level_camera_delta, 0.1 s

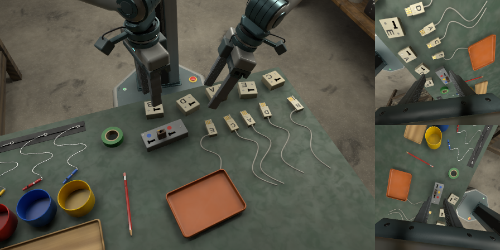R -90 565 506, 0 100 0, -53 0 85, 37. L 62 629 570, -41 91 -10, 9 -8 -99, 78. Camera 770, 0 81 59, 100 1 0

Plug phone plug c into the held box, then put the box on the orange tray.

R500500500500500500500 L463524490503477508500
